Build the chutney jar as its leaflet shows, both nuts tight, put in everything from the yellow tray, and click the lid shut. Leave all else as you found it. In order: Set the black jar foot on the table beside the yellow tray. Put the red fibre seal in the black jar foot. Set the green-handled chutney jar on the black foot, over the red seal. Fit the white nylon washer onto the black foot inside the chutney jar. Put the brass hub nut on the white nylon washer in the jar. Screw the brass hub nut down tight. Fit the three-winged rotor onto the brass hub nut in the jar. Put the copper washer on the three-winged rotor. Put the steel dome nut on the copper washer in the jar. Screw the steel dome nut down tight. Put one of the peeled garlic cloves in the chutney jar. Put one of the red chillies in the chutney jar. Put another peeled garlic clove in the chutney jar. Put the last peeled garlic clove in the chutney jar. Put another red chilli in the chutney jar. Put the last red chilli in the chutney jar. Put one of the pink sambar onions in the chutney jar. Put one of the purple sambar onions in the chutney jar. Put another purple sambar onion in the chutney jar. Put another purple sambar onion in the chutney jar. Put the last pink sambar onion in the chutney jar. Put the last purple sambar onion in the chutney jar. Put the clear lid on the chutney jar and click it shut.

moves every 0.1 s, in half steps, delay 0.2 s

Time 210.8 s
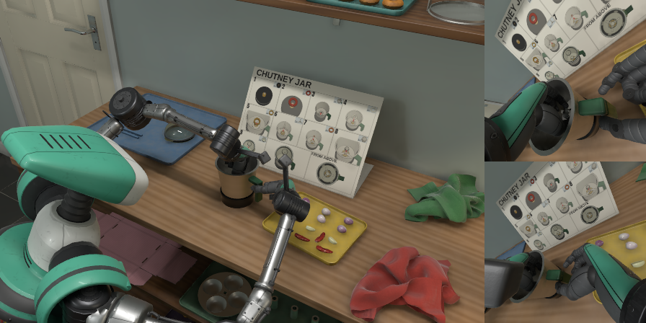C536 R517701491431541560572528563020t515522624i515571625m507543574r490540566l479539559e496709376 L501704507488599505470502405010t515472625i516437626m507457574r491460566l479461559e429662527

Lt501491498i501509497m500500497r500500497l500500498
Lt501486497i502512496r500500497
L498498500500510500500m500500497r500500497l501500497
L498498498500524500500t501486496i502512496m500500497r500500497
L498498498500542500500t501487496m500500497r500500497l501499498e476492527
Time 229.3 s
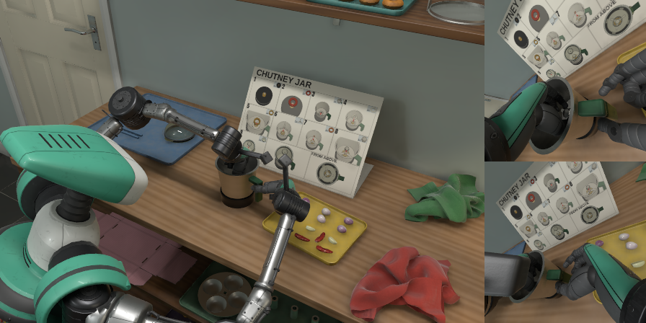C536 R517701491431541560572528563020t515523624i515571625m507543574r490540566l479539559e496708376 L501704506488599506470502405010t515471625i515435625m506457574r490460566l478461559e428660527

Lt501494498i501505498m500500499r500500499l501500499
L500500500500504500500t501488497i502509497m500500497r500500497l501500497
L500500500500516500500t501486496i502511497
L500498500500532500500m500500497r500500497l501500497
L498498500500552500500m500500497r500500497
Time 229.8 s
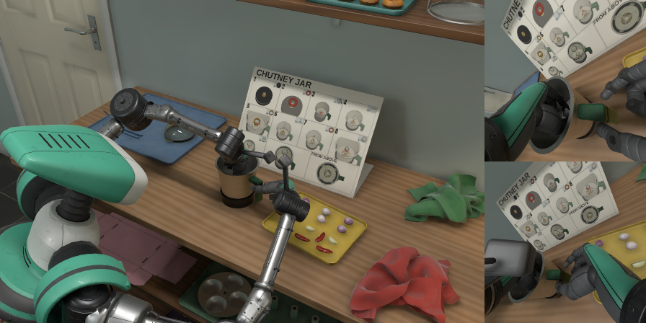C536 R517701491431540560572528563020t515523624i515571625m507543574r490540566l479539559e496708376 L501704506488599506472502404007t515469624i516438625m506457572r490460564l479461558e429660526

L498500498500568500500i501511496m500500497l500500498e459498548
L498500498498576500500m500500497r500500497l500500498
L498498498498576502500
L498498498500576500500m500500497r500499497l500499498e457522554
L497500497500576500500
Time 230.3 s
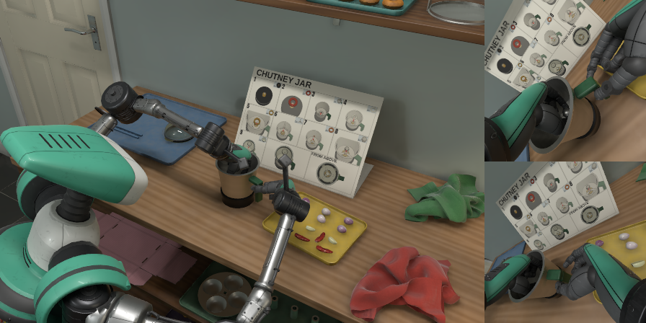C536 R517701491431541560572528563020t515523624i515571625m507543574r490540566l479539559e496708376 L501704506493599512420502440006t515469624i515438625m506457568r490460559l479461554e418662540

L496498499498574500500m500500497r500499498l500499498e457526548
L496498499498574500500
L496500499498576500500
L498500500498576500500m500499498r500499499l500499499
L498498500500576500500
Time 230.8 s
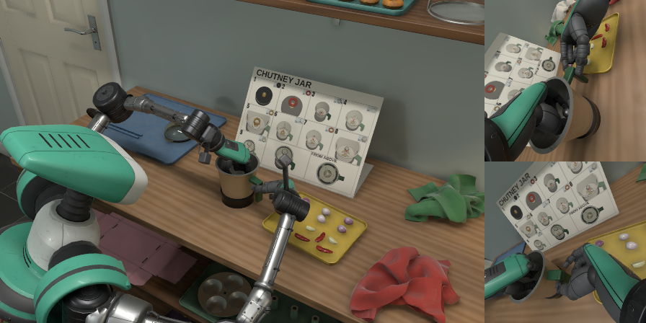C536 R517701491431541560572528563020t515522624i515571625m507543574r490540566l479539559e496708376 L501704506503599514400502507006t515469624i515438625m506456564r490459557l478459552e408670552

L498498500500576500500e494536517
L498500502498576500500m500499500r499498499
L498498502498576500500
L498498502500576500500
L498498502500576500500e536520487
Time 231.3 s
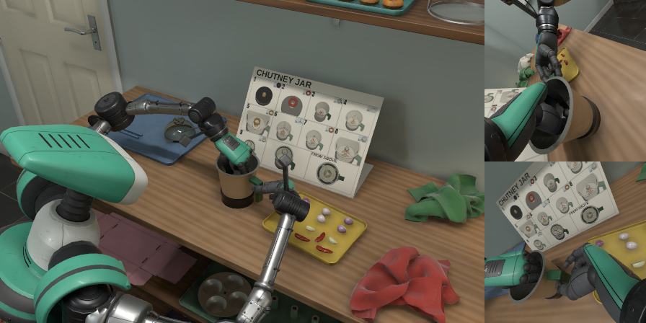C536 R517701491431541560572528563020t515522624i515571625m507543574r490540566l479539559e496708376 L501704506512599509429502570007t515468624i515438625m506455563r490457556l478458551e408681557

L498498502500576500500
L498498502500576500500
L498498502500576500500
L500498502502574500500
L500498500502560500500e548494457
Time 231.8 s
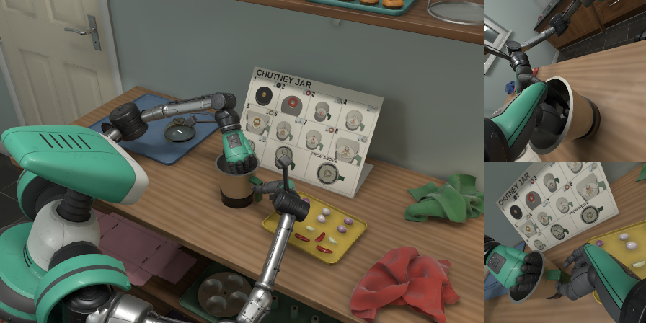C536 R517701491431541560572528563020t515522624i515571625m507543574r490540566l479539559e496708376 L501704506515599499492502600007t516468624i515438625m506455563r490457556l478458551e420686551

L500496500500542500500t500491498i501509498
L498496500500522500500t500497499i500503499
L498496500502508500500t500501500i500499500
Lt500501500
Lt500502500i500499500
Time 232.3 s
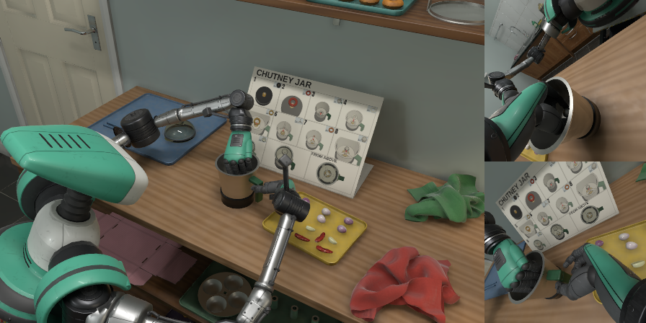C536 R517701491431540560572528563020t515522624i515571625m507543574r490540566l479539559e496708376 L501704506514599494526502597009t516470624i515437625m506455563r490457556l478458551e428686544

Lt500502500i500498500
L500498500t500503500i500497500
Lt500503500m500500501r500501501l500500501
Lm500502504r500502504l500502504
Li500499500m500502507l500501503
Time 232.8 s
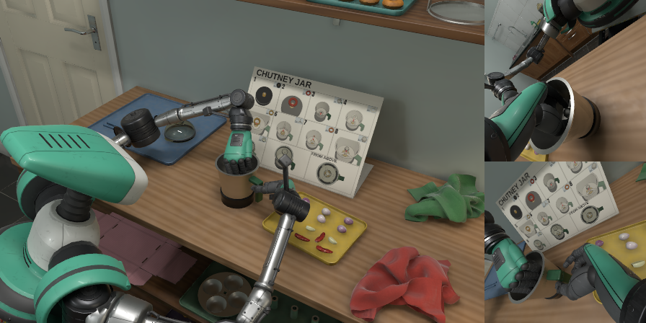C536 R517701491431540560572528563020t515522624i515571625m507543574r490540566l479539559e496708376 L501704506514599495526501597014t515473624i515433625m506455563r490457556l478458551e428685543

L498502500i500499500m500502505r500501506l501502505
Lm500500506r500501505l501500503
L500500500500496500500m500499505r500501504l500500503
L500500498500480500500r500500502l500500502
L498500498500460500500r500500502
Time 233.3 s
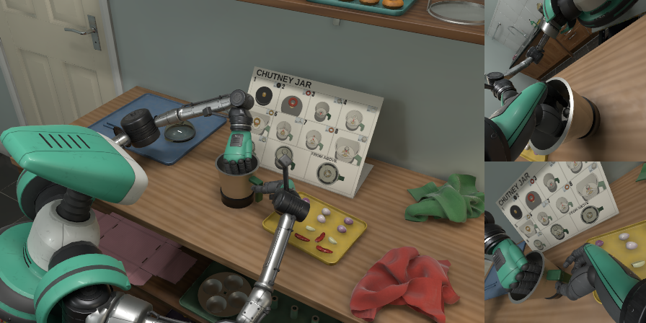C536 R517701491431540560572528563020t515522624i515571625m507543574r490540566l479539559e496708376 L501704506514599495525501597015t515474624i515432625m507457572r490460564l478460557e428685544

L498500500500436500500r500500502l501500501e445498545
L498500500500418498500m500500501l501500501
L500498498500410498500
L501498496498408498500l500501501e438476531
L501500496498406498500
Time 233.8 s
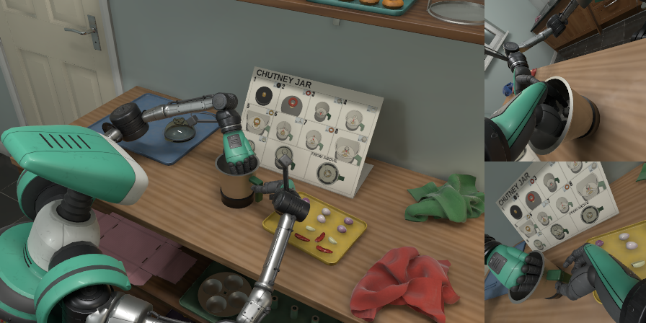C536 R517701491431541560572528563020t515522624i515571625m507543574r490540566l479539559e496709376 L501704506514599505464501593015t515474624i515432625m507456574r490460566l479460559e415685554

L500498498498406500500
L500498498500408500500e477454495
L500498498500408498500
L502498500502406498500
L502498500502406500500e523446462
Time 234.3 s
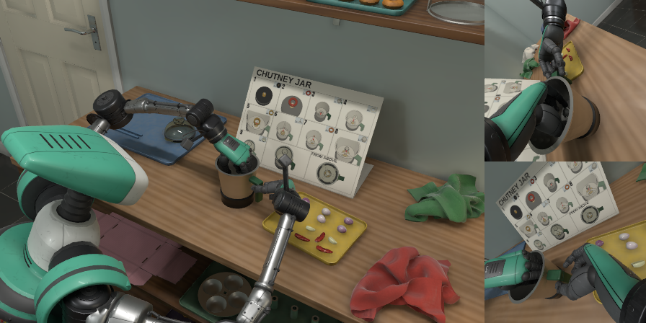C536 R517701491431540560572528563020t515523624i515571625m507543574r490540566l479539559e496709376 L501704506507599512406502533015t515474624i515432625m507456574r490460566l478461560e406674555

L504498501502406500500
L502498500502406500500e543452442
L502500502502406500500
L503498503504406501500
L502496502504406501500e557476425
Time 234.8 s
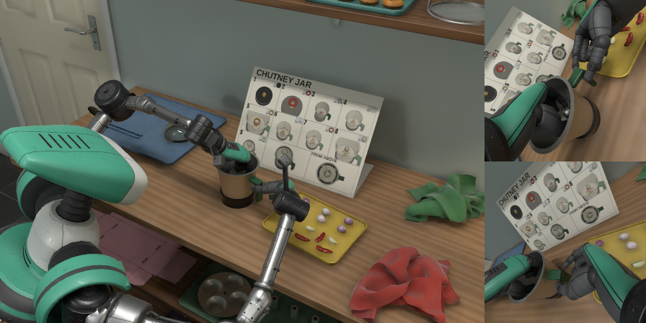C536 R517701491431540560572528563020t515523624i515571625m507543574r490540566l479539559e496709376 L501705506495599512414502448015t515474624i515432625m507456574r490460566l478461560e415662542

L500498502502410500500t500497500i500503500
L500498500502426500500t500498500i500505500
L500500500502446502500t499500500
L498498502502472502500i500505500
L498498502t500499500i500501500
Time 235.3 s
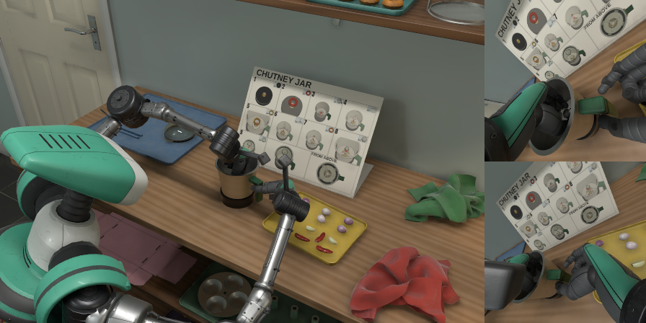C536 R517701491431540560572528563020t515523624i515571625m507543574r490540566l479539559e496709376 L501704506488599506470502404012t515473624i515436625m507456574r490460566l478461560e428660527

Lt501494499i501504499m500500499r500500499l501500499
Lt500497500i500502500m499500500r501500500l501500500
L500500498500500500500t500497499i500502499r500499500
L500500500500502500500t501493498i501507498m500500499r500500499l500499499
L498500500500516500500t501488497i502511496m500500497r500500497l500500497e490492508
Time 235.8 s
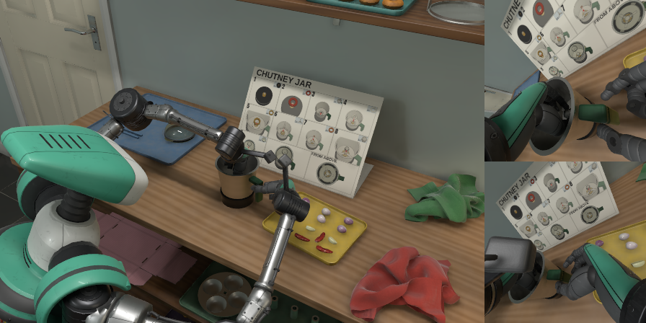C536 R517701491431541560572528563020t515523624i515571625m507543574r490540566l479539559e496709376 L501704507488599506474502404010t515472625i516439625m506456574r490460566l479461559e429660526

L498500498500532500500t501487497i502512497l501500497
L498500498500552500500m500500497r500500497l501500497
L498502498498568500500m500500497r500500497
L498502498498576500500t501489497i501512496m500500497r500500497l500500498e453504555
L498502498500576500500m500500497r500500497l500500498
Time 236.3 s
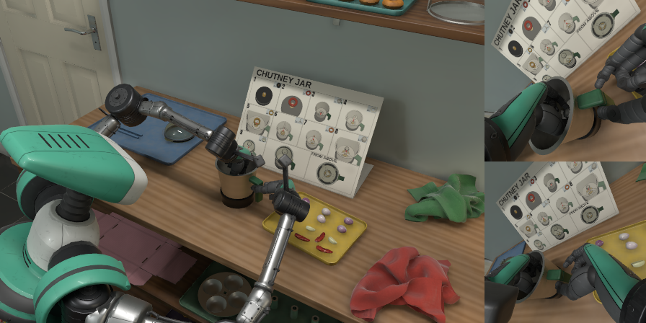C536 R517701491431540560572528563020t515523624i515571625m507543574r490540566l479539559e496708376 L501704506490599510446503416007t515470624i516440625m506456570r490460562l479461556e425659530

L497502497500576500500
L497502497498576500500i502512496m500500497r500499497l500499498
L496502499498576500500e458532550
L496502499498576502500m500500497
L496502499498576502500m500500497r499499499l500499499
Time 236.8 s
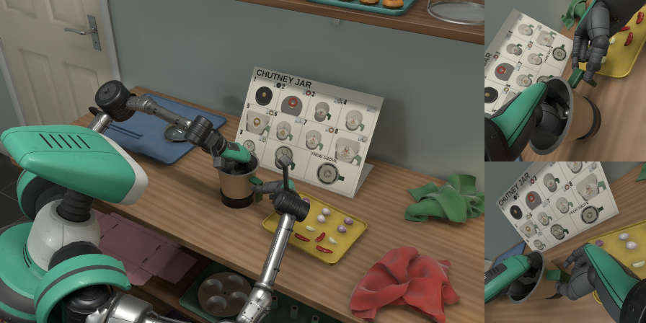C536 R517701491431541560572528563020t515523624i515571625m507543574r490540566l479539559e496708376 L501704506499599515404503471007t515470624i516440625m506456566r491460558l479460553e413664545

L496502499498576500500
L496502501498576500500e484536525
L498502502500576502500m500499499r500499499l500499499
L498502502500576502500
L498502502498576502500
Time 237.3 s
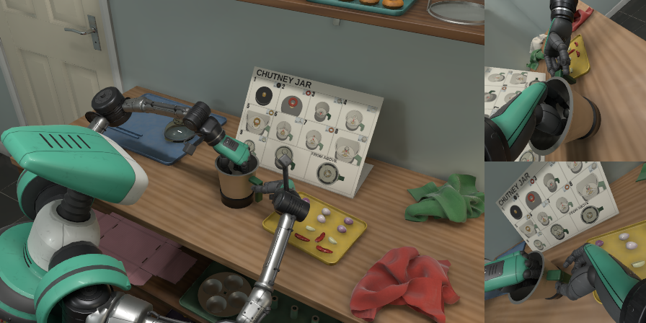C536 R517700491431541561572528563020t515523624i515571625m507543574r490540566l479539559e496708376 L501704506509599513412502548007t515470624i516440625m506455563r490458557l478459551e406675556

L498500502498576500500
L498500502498576500500
L500500502500576502500e541518480
L500500502500576502500
L500500502500576500500
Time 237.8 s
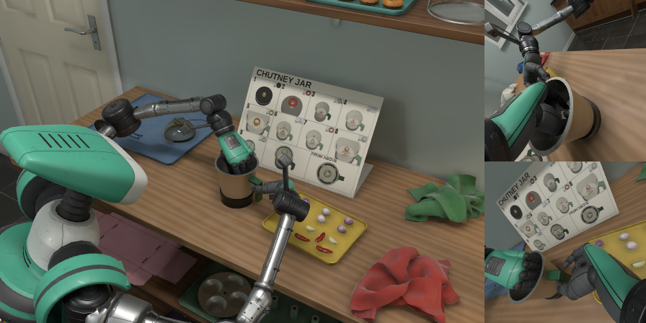C536 R517701491431541560572528563020t515523624i515571625m507543574r490540566l479539559e496708376 L501704506515599504465502594008t516470624i516440625m506455562r490458556l478458551e414684554

L500500502500572500500
L500500502502560502500
L500498502502544502500t500492498i502509497r500499500e539492463
L500498500502524500500t500497499i501503499
L500496500t500501500i500499500r500501500
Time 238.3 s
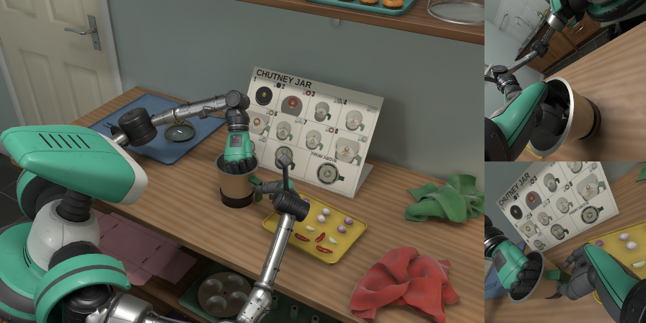C536 R517701491431541560572528563020t515523624i515571625m507543574r490540566l479539559e496708376 L501704506514599495523502597008t516470624i516440625m506455562r490458556l478458551e427686545

Lt500501500r500501500
Lt500502500i499499500
Lt500502500i499498500
Lt500504500i500496500
Lt500502500i500495500m500500502r500500502l500501501
Lm500501505r500500504l500501503
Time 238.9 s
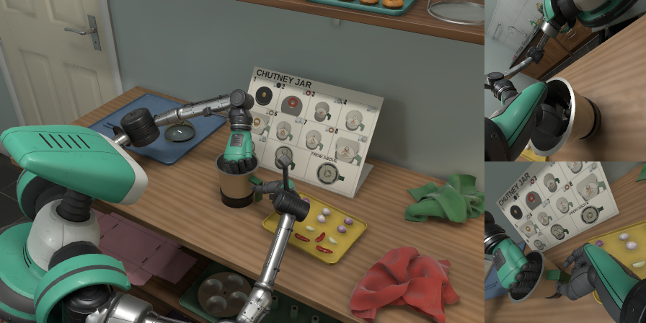C536 R517701491431541560572528563020t515523624i515571625m507543574r490540566l479539559e496708376 L501704506514599495526501597013t516473624i515437626m506455562r490458556l478458551e428685544

Lm500502508r500501503l501502506
L498500500i500499500m500500505r500501506l500501504
L498502500t500499500m500499504
Lm500499503r500501504l500500502
L500500500500496500500t499500500r500500502
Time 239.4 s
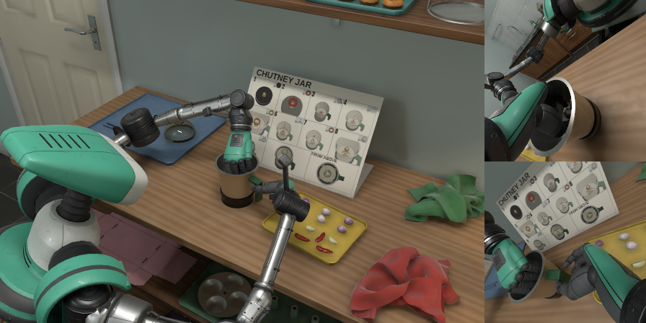C536 R517701491431540560572528563020t515523624i515571625m507543574r490540566l479539559e496708376 L501704506514599495526501597016t516475624i515432626m506456569r490459562l478460556e428685544

L500500500500478500500m500500502r500500502
L498500500500458500500m500500502l500500502
L498500498500434500500e443496545
L498500498498416500500m500501501l501500501
L498498498498408498500m500501501l501501501
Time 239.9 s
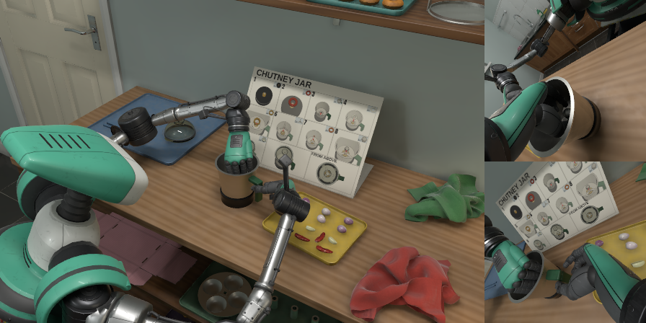C536 R517701491431540560572528563020t515523624i515571625m507543574r490540566l479539559e496708376 L501705506514599499504501600016t515475624i515432626m506456573r490460566l478460559e421685550

L500498498500406498500e438474529
L501498496500408500500
L501498496500408498500
L502500498500406498500e475452494
L502498500500406498500
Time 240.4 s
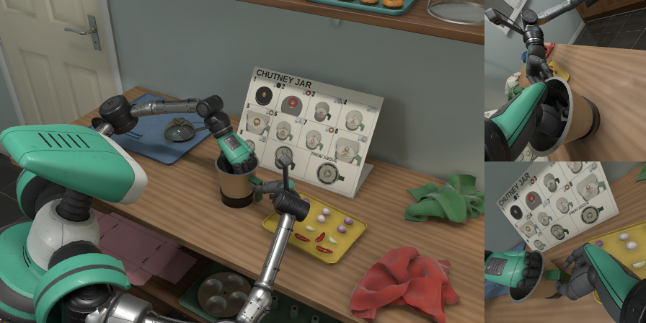C536 R517700491431540560572528563020t515523624i515571625m507543574r490540566l479539559e496708376 L501705506511599509433501574016t515475624i515432626m506457574r490460566l479461560e409680556

L502498500500408498500
L502496498502408498500e523446460
L502498500502406500500
L504496501502406500500e551464446
L503498503502406500500
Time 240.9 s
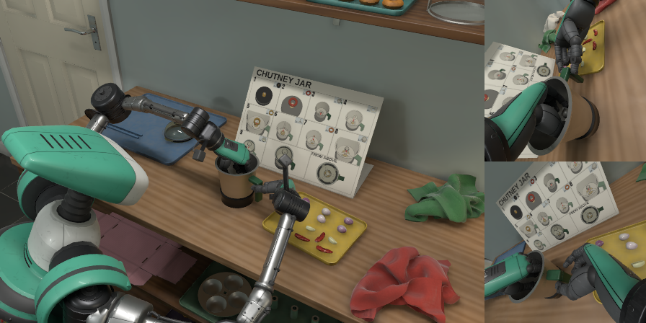C536 R517700491431541560572528563020t515523624i515571625m507543574r490540566l479539559e496708376 L501705506501599514401502488016t515475624i515432626m506457574r490460566l479461560e410665548

L502498502502406500500
L500500502504406501500
L500498500503412503500t500497500i500504500e553486428
L500498500502428502500t500495500i500506500
L500496500502448500500
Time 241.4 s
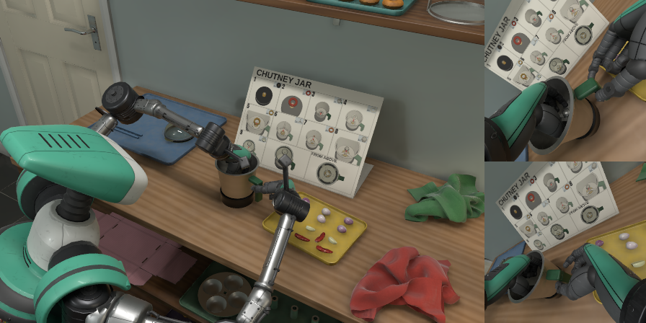C536 R517701491431540560572528563020t515523624i515571625m507543574r490540566l479539559e496708376 L501705507492599509439502421016t515475624i515432626m506457574r490460566l479461560e422661535

L500500500502474500500t500496500i500506500
L498500500t500496500i500502500
Lt500499500i500503499
Lt500495499i501507498m500500499r500500499l500500499
L500500500500504500500t501491497i502512496m500500497r500500497l500500497
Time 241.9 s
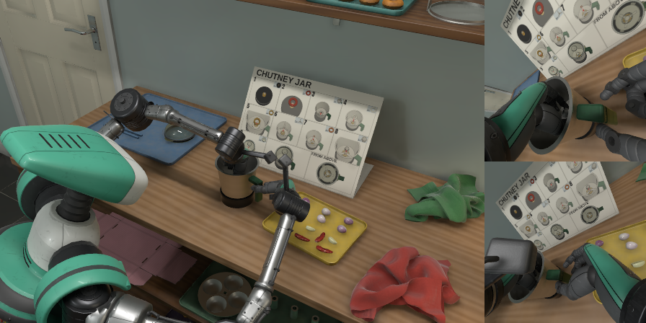C536 R517701491431541560572528563020t515523624i515571625m507543574r490540566l479539559e496708376 L501705506488599506474502403008t515470625i515437626m506457574r490460566l479461560e429660526

L500500500500518500500t501488496i503514495l501500497
L498498500500534500500m500500497r500500497e479492522
L498498498500554500500t501487496i502513496m500500497r500500497l501499497
L498498498500568500500m500500497
L497498497498574500500m500500497r500500497l500500498e455508556
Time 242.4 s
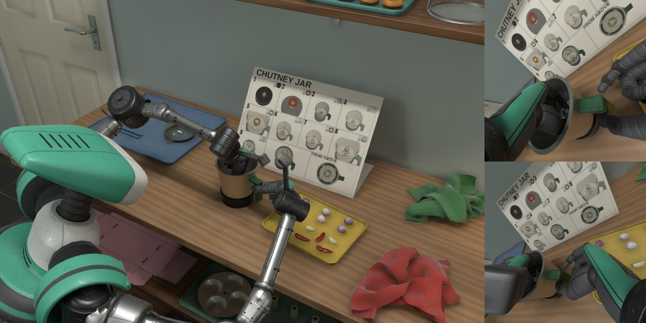C536 R517701491431540560572528563020t515523624i515571625m507543574r490540566l479539559e496708376 L501705507489599509451503413006t515469624i516439625m507456570r491460562l479461556e425659531

L497500497498576500500m500500497r500500497l500500498
L496500499500576500500
L498498500500576500500m500500497r499499498l500499498e456524552
L498500500498576500500
L496500499498576500500
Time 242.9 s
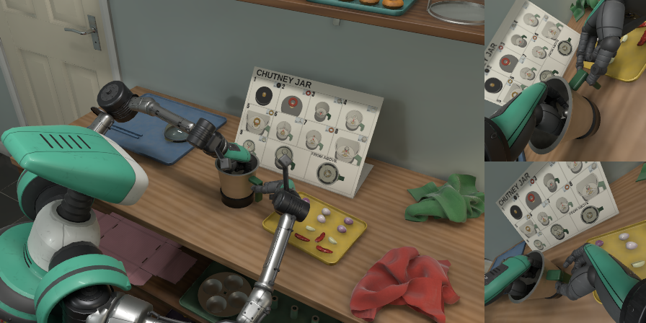C536 R517701491431541560572528563020t515522624i515571625m507543574r490540566l479539559e496708376 L501705506498599515406503466006t516469624i516439625m507456566r490460558l479460553e413664546

L496500499498576502500m500499498r500499499l500499499
L498500500498574502500e477536530
L498500500498574500500
L496498499498576500500r500499499
L498498502500576500500
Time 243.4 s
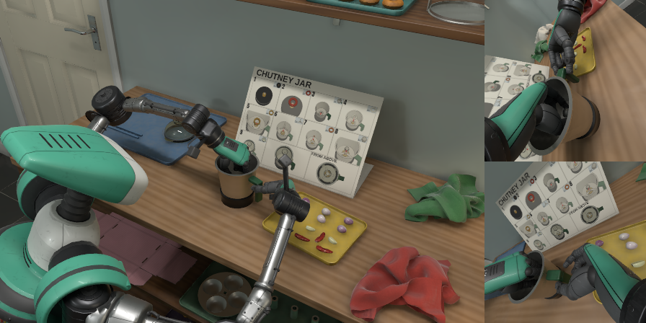C536 R517701491431541560572528563020t515522624i515571625m507543574r490540566l479539559e496708376 L501705506507599513407502535007t515469624i516439625m507455563r490458557l478459551e406674555

L498498502500576500500
L498498502500576500500e530528494
L498498502500576500500
L498498502500576500500
L500498502500576500500e553512471
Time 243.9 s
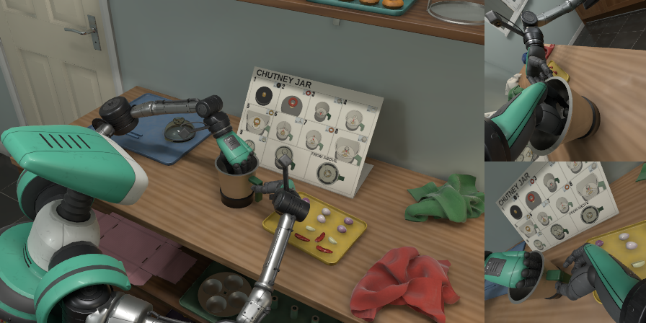C536 R517701491431541560572528563020t515522624i515571625m507543574r490540566l479539559e496708376 L501705506514599507446502584007t516469624i516439625m507455563r490458556l478459551e409682556

L500498502500576500500
L500498502500574500500
L500498500500560502500
L498496500502540500500t500491498i501510497r500499500
L498496500502520500500t500497499i500503499r500499500
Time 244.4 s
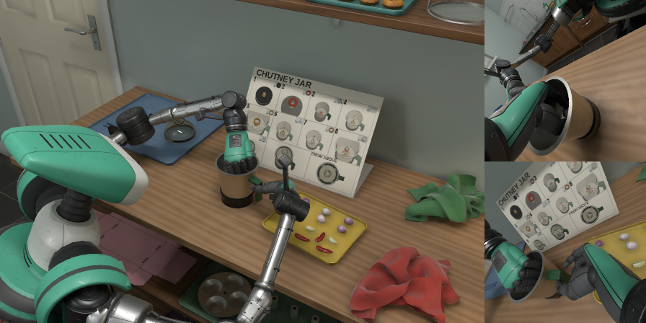C536 R517701491431541560572528563020t515522624i515571625m507543574r490540566l479539559e496708376 L501705506515599495517502599007t516469624i516439625m507455563r490458556l478459551e426687546

L498494500t500501500i500499500r500501500
L498496500502502500500r500501500e501488496
Lt499501500i500498500
L500498500t500502500i500498500
L500500500t500504500i500496500
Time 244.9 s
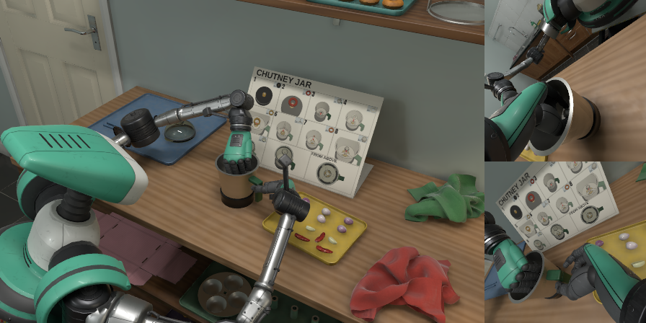C536 R517700491431541560572528563020t515522624i515571625m507543574r490540566l479539559e496708376 L500704506514599495526501596010t516471624i516437626m507455563r490458556l478459551e428685544

Li500497500
Lt500501500i500497500m500501505r500500503l500500503
Lt499500500m500502507r500501504l500501503
L500500500m500501507r500501507l501502506
Lm500500503
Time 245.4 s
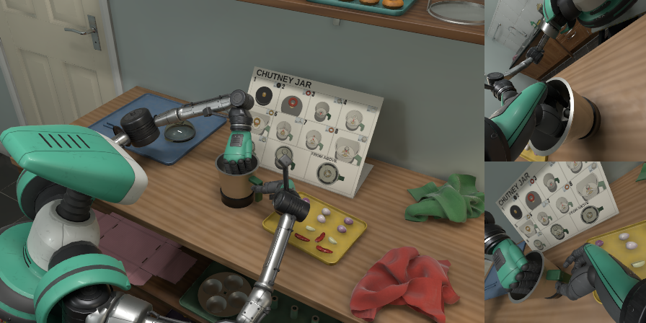C536 R517701491431540560572528563020t515522624i515571625m507543574r490540566l479539559e496708376 L501704506514599495526501596015t516475624i516432626m507457567r490459559l478459553e428685544

Lm500500502r500501504l500500503
L498500498500488500500i499500500m499500502r500500502l500500502
L498502498500470500500r500500502
L498500500500446500500m500500502
L498500500500426500500m500500502l500500501e438496548
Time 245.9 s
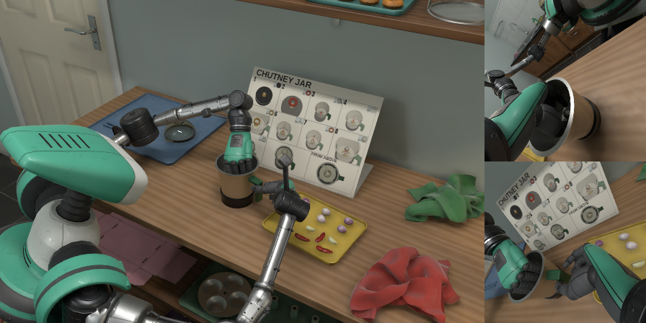C536 R517701491431540560572528563020t515522624i515571625m507543574r490540566l479539559e496708376 L501705506514599496516501599015t515475624i515432626m506457572r490460565l479461559e425686546

L498498498500414498500m500499502
L500498498500410498500
L500498498498410498500e445476525
L500498498498410500500
L500498498500410500500e467456501
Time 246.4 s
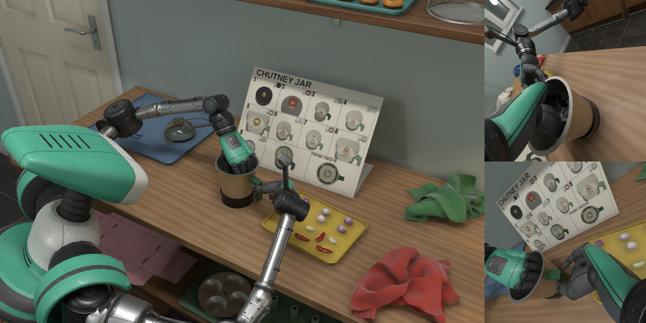C536 R517701491431540560572528563020t515522624i515571625m507543574r490540566l479539559e496708376 L501705506513599507442501582016t515475624i515431626m506457574r490460566l479461560e410682556

L500500498500412498500
L502498498500412498500
L502496498500410498500e513448470
L502498498502410500500
L502498500502410500500
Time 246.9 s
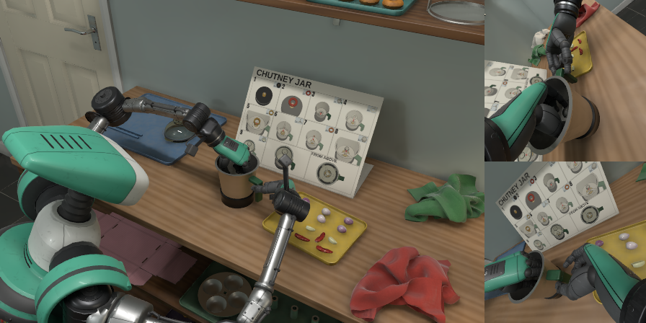C536 R517701491431541560572528563020t515522624i515571625m507543574r490540566l479539559e496709376 L501705506504599513401502512016t515475624i515431626m506456574r490460566l479461560e407670553

L502500502502410500500e543456444
L503498503504410501500e556474443
L502496500504410501500
L500498500502410500500e556482432
L500500502502410500500
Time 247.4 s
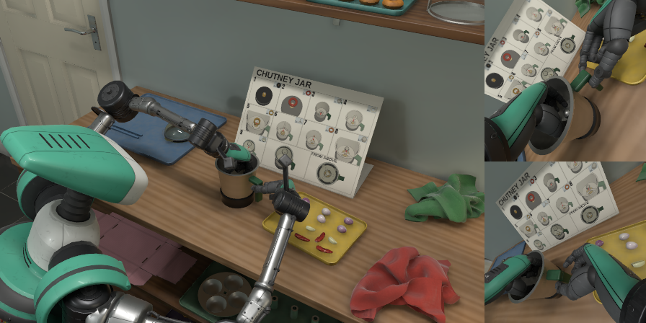C536 R517701491431541560572528563020t515523624i515571625m507543574r490540566l479539559e496708376 L501705506493599511425502434016t515475624i515432626m506456574r490460566l479461560e419662539

L502498502502410502500i500502500e553496428
L500500500502422502500t500495500i500507500
L498498500502440500500
L498498500500464500500i501507499
L498498500500486502500
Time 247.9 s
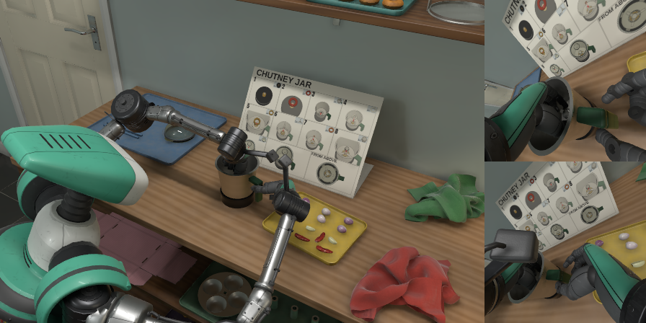C536 R517701491431540560572528563020t515522624i515571625m507543574r490540566l479539559e496709376 L501705507488599503489502401010t515471624i515437626m506456574r490460566l479461560e431661524

Lt501496499i501505499
Lt501491497i501509497m500500497r500500497l500500498
Lt501487496i502513495l501500497
L500500500500506500500t502484495i503517494m500500497r500500497
L500498500500516500500t502483495i503517494m500500497r500500497l501499498
L498498500500528500500m500500497l500500498
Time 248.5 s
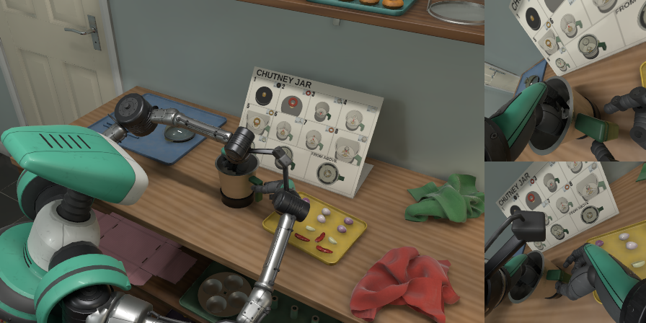C536 R517701491431541560572528563020t515523624i515571625m507543574r490540566l479539559e496708376 L501705507486599502495502400007t515470624i516440625m506456572r490460563l479461557e432662522

L498500498500538500500m500500497r500500497l500500498e476488524
L498500498500546500500t499483495m500500497r500500497l500500498
L498500498500548500500
L500500498500540500500i503518493m500500497r499499497l500499498
L500500500498530500500
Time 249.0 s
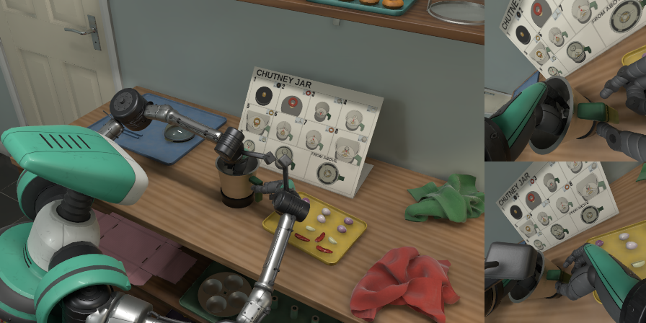C536 R517701491431540560572528563020t515522624i515571625m507543574r490540566l479539559e496709376 L501705507488599507468502405006t518469624i516440625m506456568r491460560l479460554e428660527

L500500500498520500500t497484495m500500497l500499498
hold
Lm500499498r500499499l500499499
hold
hold
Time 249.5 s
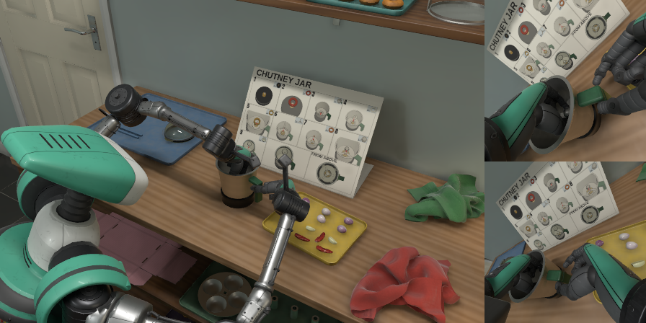C536 R517701491431541560572528563020t515522624i515571625m507543574r490540566l479539559e496709376 L501705507490599509446502416006t519469624i516439625m506455563r490458556l478458551e424660533

L498500498500516500500t495485495r500498499
L498500498500538500500e476500527
L498500498500538498500
Rt500501500
L500500500500506500500
L500500500t493485495i503520493
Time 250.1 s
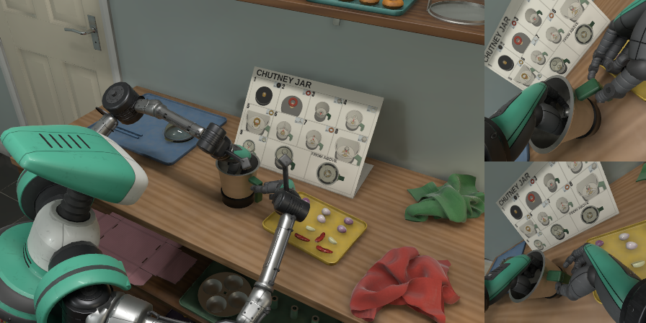C536 R517701491431541560572528563021t515521624i515571625m507543574r490540566l479539559e496708376 L501705507492599511430503429006t519468624i516439626m506455563r490457555l478458551e420661537

Rt501503500
hold
L498500498500514500500
Rt501504500 L498500498500538500500
L498500500500538500500t492486495
